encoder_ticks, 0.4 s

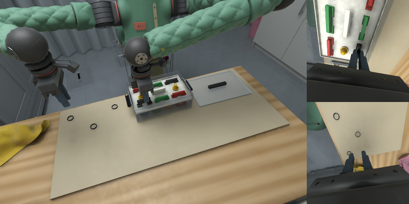R joints 120 65 -108 114 -76 94 -47, 671 -381 182, 0 0 -100, 100 9 0, 24. L joints 109 19 -102 107 105 -80 0, 660 -105 105, 0 0 -100, 100 9 0, 7. Torso joints 445. Camera 1120 -127 587, -66 7 -74, 19 98 -8
3414,2793,823,3350,1189,3115,1508,24,3290,2266,886,3264,3245,1143,2043,7,445

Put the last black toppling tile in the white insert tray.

3414,2793,823,3350,1189,3115,1508,24,3288,2265,886,3263,3243,1144,2042,0,445
